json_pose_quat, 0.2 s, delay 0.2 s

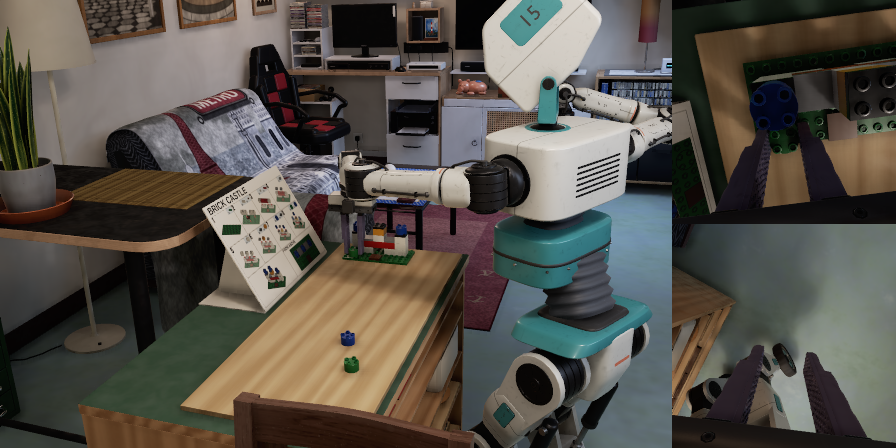R 280 -370 194, 0 0 -100, -63 -78 0, 44. L 595 149 41, 0 0 -100, -86 -52 0, 30. Base. Camera -897 1406 803, 74 -59 -33, -64 -77 -4
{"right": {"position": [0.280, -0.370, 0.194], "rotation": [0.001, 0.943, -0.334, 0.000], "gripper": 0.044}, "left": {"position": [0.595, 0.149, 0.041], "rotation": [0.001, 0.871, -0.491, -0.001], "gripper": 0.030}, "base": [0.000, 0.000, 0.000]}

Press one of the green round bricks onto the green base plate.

{"left": {"position": [0.594, 0.149, 0.029], "gripper": 0.020}}
